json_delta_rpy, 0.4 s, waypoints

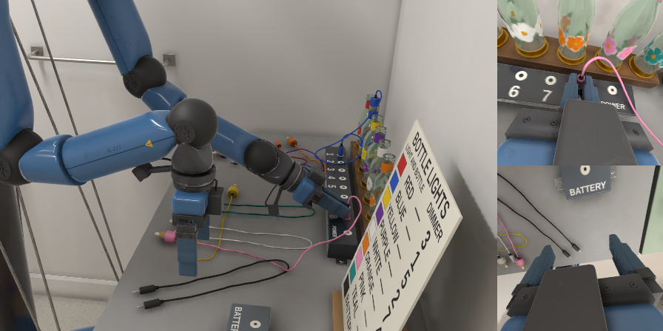R 420 -251 158, 0 0 -100, 0 -100 0, 94. L 685 100 61, 86 0 -51, 1 -100 0, 13. Base. Camera 582 -996 675, -9 90 -43, 99 12 3

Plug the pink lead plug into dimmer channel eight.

{"right": {"position": {"x": 0.0, "y": 0.0, "z": -0.2}}, "left": {"position": {"x": 0.1, "y": 0.1, "z": -0.4}, "grip": 0.46}, "base": {"forward": 0.2, "left": 0.1, "turn_left": 0.0}}
